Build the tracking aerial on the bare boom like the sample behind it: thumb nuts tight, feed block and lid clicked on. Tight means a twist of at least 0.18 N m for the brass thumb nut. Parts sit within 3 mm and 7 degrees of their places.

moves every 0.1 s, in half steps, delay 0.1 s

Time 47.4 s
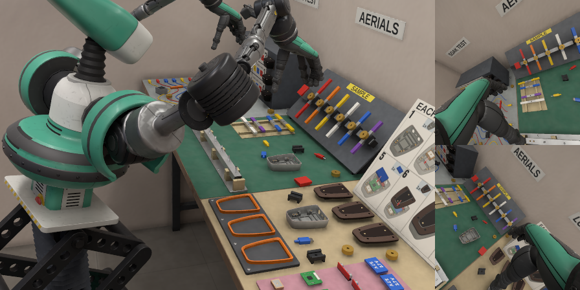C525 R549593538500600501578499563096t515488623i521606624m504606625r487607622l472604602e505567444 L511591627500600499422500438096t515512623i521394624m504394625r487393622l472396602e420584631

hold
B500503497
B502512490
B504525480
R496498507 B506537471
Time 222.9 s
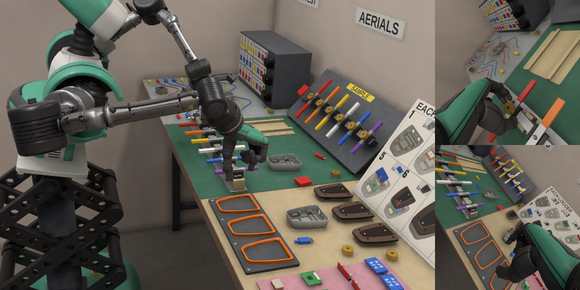C525 R518627486501600500574499567032t515514625i515579625m507544574r490540566l479539559e420594458 L493652622499600499502499400034t515478624i523428625m507429625r490460566l479461559e447570658

hold
L498500500
Lt500496500i500503500m500503500
L500500500500502500500t500490500i500508500m500509500
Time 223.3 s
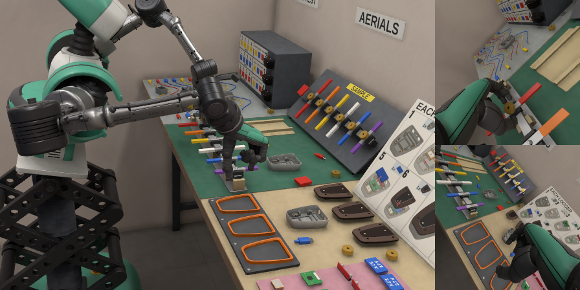C525 R518626486501600500574499567032t515514625i515579625m507544574r490540566l479539559e420594458 L493652622499600499511499401034t515478624i523428625m507429625r490460566l479461559e448571657

L500498500500506500500t500489500i500511500m500511500
L500498500500510500500t500498499i500501500m500501500
L500498500500518500500t500493497i500501499m499502498r500500498l500500499
L500498500500532500500t501485495i499504498m499506497r500500497l500500497
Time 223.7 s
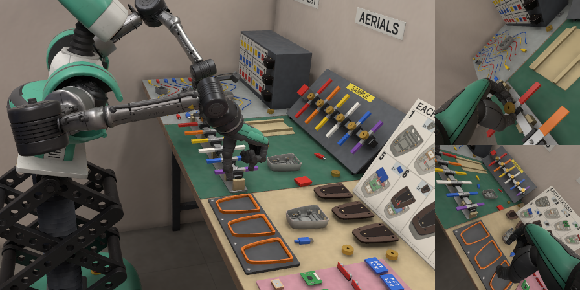C525 R518626486501600500574499567032t515514625i515579625m507544574r490540566l479539559e420594458 L493652622499600499507500400020t515471625i524435626m507435626r490460566l479461559e447570657

L498498500500554500500t501482495i499507498m499508497r500500497l501500497
L498498502500584500500t501484495i499507498r500500497e465478541
L497498504500606500500t500484495i499509498m500509497r500500497l501499498
L497498504500616500500r500500497l500500498e441490580
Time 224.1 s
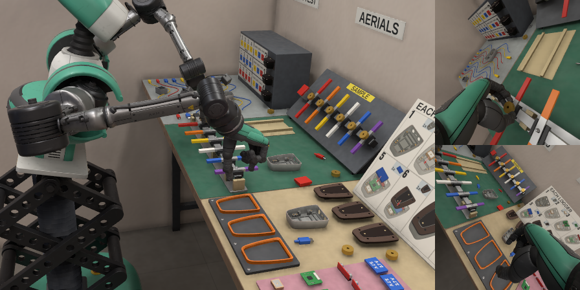C525 R518627486501600500574499567032t515514625i515579625m507544574r490540566l479539559e420594458 L493652622499600500468499405017t516468623i523435625m505435625r490460563l479461557e443568663

L500500502498618500500r500500497l500500498
L500500502498618500500r500500497l500500498e428518596
L500500502500616500500
L500500502500608500500i499507498r500499498l500499498
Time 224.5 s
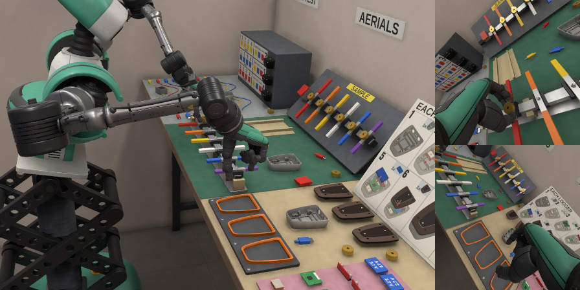C525 R518626486501600500574499567032t515514625i515579625m507544574r490540566l479539559e420594458 L493652622499600500407499463017t516469624i523436625m506436625r490460559l479460554e430568681

L500500502498598500500e446538560
L500500502498590500500
L502500502498582500500r499499499l500499499
L502500500498578500500e493562533
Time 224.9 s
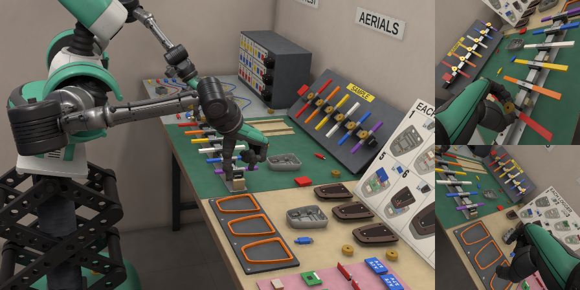C525 R518626486501600500574499567032t515514625i515579625m507544574r490540566l479539559e420594458 L492652622499600500406499535017t516469624i523436625m506436625r491459557l479459552e419576694

L502500500500580500500e509590532
Re500502500 L502500500500582500500t499483495r500498499e518604525
L502500500500586500500e531598509
L502500500500598500500
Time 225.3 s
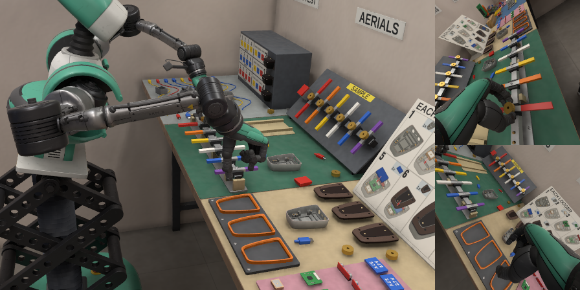C525 R518626486501600500574499567032t515514625i515579625m507544574r490540566l479539559e420594458 L493652623500600500441500581017t516469624i523437625m506436625r490458556l478459551e420592700

L502500500500610500500
L502500498500618502500
L502500498500620502500
L502500498500622502500e585508424
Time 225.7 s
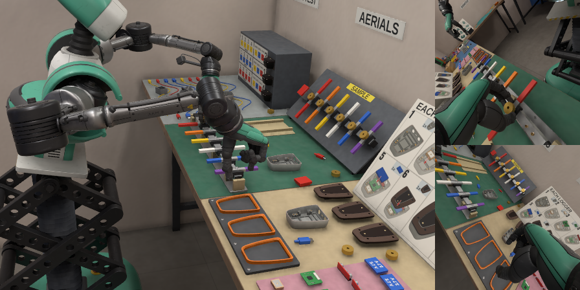C525 R518626486501600500574499567032t515514625i515579625m507544574r490540566l479539559e420593458 L493652623500600500513500599017t516469624i523436625m506436625r490457556l478459551e432604695

L501500496500622500500e580490417
L501500496502620500500
L501498496504620501500e558484416
L499498494504622501500e544446416
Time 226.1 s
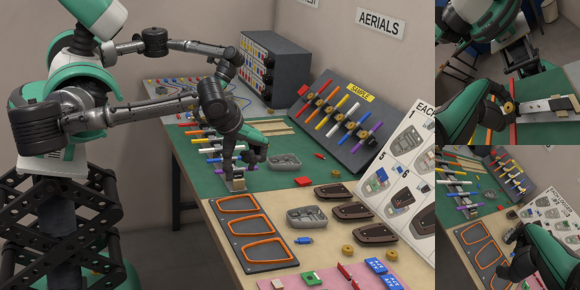C525 R518627486501600500574499567032t515514625i515579625m507544574r490540566l479539559e420594458 L493652623501600498584501554017t516469624i523436625m506436625r490457556l478459551e448604679

L499500496504618501500e530426422
L498498498504582501500
L498498498
L498498498502508500500
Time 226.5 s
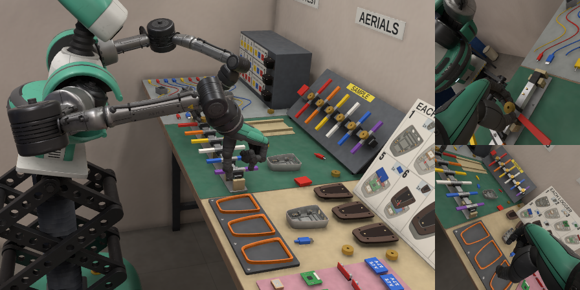C525 R518627486501600500574499567032t515514625i515579625m507544574r490540566l479539559e420594458 L493652622500600498598500480017t516469624i523436625m506436625r490457556l478459551e454594665

hold
Lt498486495i499507498m500507497
L500498498502496500500t499494498i500503499m500503499
L500498500502488500500t500501500i500499500m500499500
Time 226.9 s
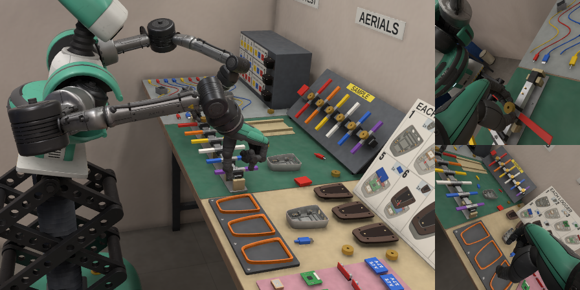C525 R518626486501600500574499567032t515514625i515579625m507544574r490540566l479539559e420594458 L493652622500600498597500477017t516469624i523436625m506436625r490457556l478459551e454594665

L500496500502466500500i500499500m500499500
L498496500502444500500t500502500i500498500m500499500e491500521
L498496502502418500500t500502500i500498500m500498500
L499498504502396500500t500505500i500496500m500496500e464496559
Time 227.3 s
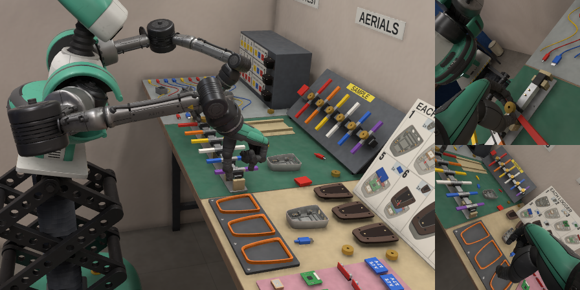C525 R518627486501600500574499567032t515514625i515579625m507544574r490540566l479539559e420594458 L493652622499600499600501500022t516471624i524434625m506434625r490457556l478459551e453595667

L499500504500384500500t500506500i500494500m500495500r500501502l500501504
L497498504500382500500i500497500r500502506l500501503e441494580
L498498502500382500500r500501504l501502506
L498498502500382500500r500503504l501501504e420480575
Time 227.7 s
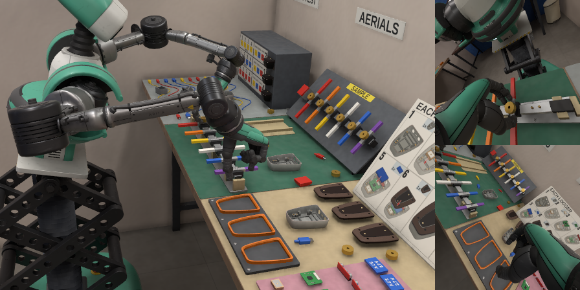C525 R518627486501600500574499567032t515514625i515579625m507544574r490540566l479539559e420594458 L493652623500600500569500572032t515476624i524428625m506429625r490458558l478459554e444594681

L498500502500382498500r500502504l500500503
Re500498500 L496500501500384498500l500500502e415466552
L496500499498392498500
L496498499498402498500r500499502e442442511
